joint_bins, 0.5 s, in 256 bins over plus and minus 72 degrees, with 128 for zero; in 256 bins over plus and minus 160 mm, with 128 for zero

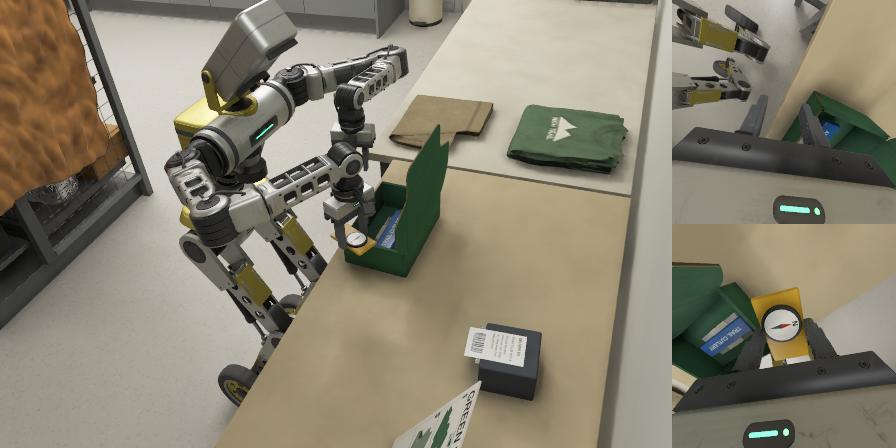R joints 105 39 -93 100 -77 95 -101, 441 -149 965, 0 0 -100, -31 -95 0, 55. L joints 91 49 -78 138 -80 98 16, 280 151 924, 0 0 -100, 96 28 0, 44. Torso joints 329. Base. Camera 1018 -1039 1889, -44 63 -64, 86 50 -10

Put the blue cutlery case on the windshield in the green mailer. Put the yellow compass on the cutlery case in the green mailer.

128 128 128 128 128 128 129 114 128 128 128 128 128 128 128 103 128 86 125 139
